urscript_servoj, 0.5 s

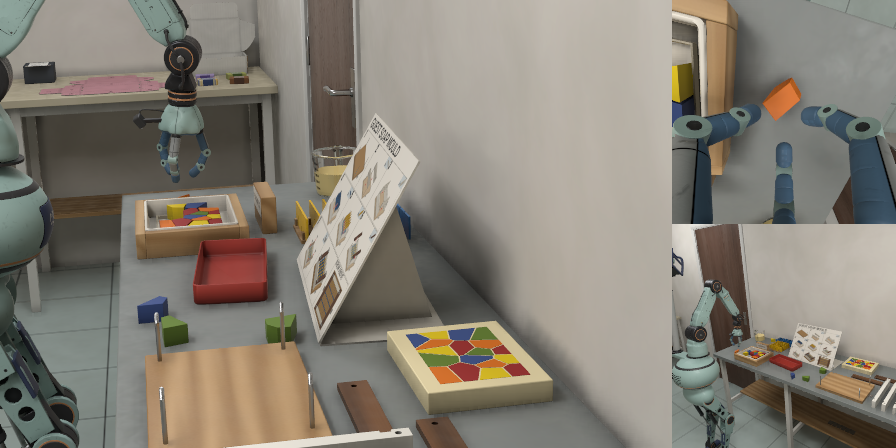R joints 2 23 124 12 33 -81, 370 14 89, -8 11 -99, 36 93 7, 43, tips 0 -34 146, 24 14 146, -24 14 146. Torso joints 308. Base. Camera 185 -2310 586, 21 94 -26, 97 -23 -3
servoj([0.0339, 0.4004, 2.1699, 0.2022, 0.5726, -1.4157])
rq_move(178)
set_thumb([0.000, -0.034, 0.146])
set_index([0.024, 0.014, 0.146])
set_middle([-0.024, 0.014, 0.146])
set_torso([0.308])
set_base([0.000, 0.000, 0.0000])

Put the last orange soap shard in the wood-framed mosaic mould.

servoj([0.0563, 0.4212, 2.1500, 0.2336, 0.6056, -1.4655])
rq_move(173)
set_thumb([0.000, -0.031, 0.146])
set_index([0.026, 0.016, 0.146])
set_middle([-0.027, 0.016, 0.146])
